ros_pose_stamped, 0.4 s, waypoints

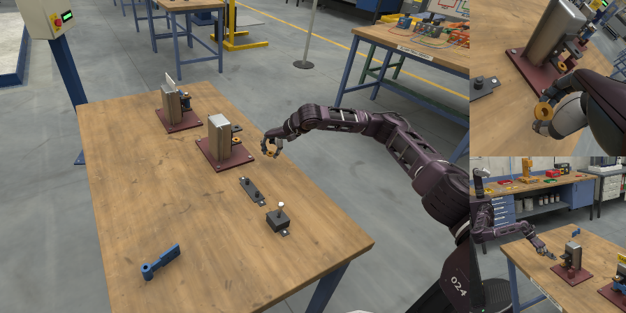R 340 -576 83, 8 6 -99, 61 -79 0, 24, tips 13 20 104, 20 56 105, 5 58 105, -9 34 51, -18 34 45. Base. Camera 637 127 681, -18 -75 -64, -98 21 3
pose: {position: {x: 0.3404, y: -0.5760, z: 0.0834}, orientation: {x: -0.945, y: -0.322, z: -0.048, w: 0.014}}
gripper: {position: 0.0242}
thumb: {thumb_x: 0.0125, thumb_y: 0.0200, thumb_z: 0.1044}
index: {index_x: 0.0204, index_y: 0.0561, index_z: 0.1053}
middle: {middle_x: 0.0050, middle_y: 0.0575, middle_z: 0.1051}
ring: {ring_x: -0.0086, ring_y: 0.0343, ring_z: 0.0505}
little: {little_x: -0.0180, little_y: 0.0338, little_z: 0.0455}
base: {forward: 0.0000, left: 0.0000, turn_left: 0.000}

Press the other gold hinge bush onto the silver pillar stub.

pose: {position: {x: 0.3683, y: -0.6562, z: 0.1406}, orientation: {x: -0.970, y: -0.231, z: -0.077, w: 0.018}}
gripper: {position: 0.0092}
thumb: {thumb_x: 0.0128, thumb_y: 0.0258, thumb_z: 0.1035}
index: {index_x: 0.0200, index_y: 0.0531, index_z: 0.1046}
middle: {middle_x: 0.0050, middle_y: 0.0546, middle_z: 0.1043}
ring: {ring_x: -0.0088, ring_y: 0.0345, ring_z: 0.0504}
little: {little_x: -0.0177, little_y: 0.0338, little_z: 0.0453}
base: {forward: 0.0000, left: -0.0001, turn_left: 0.000}
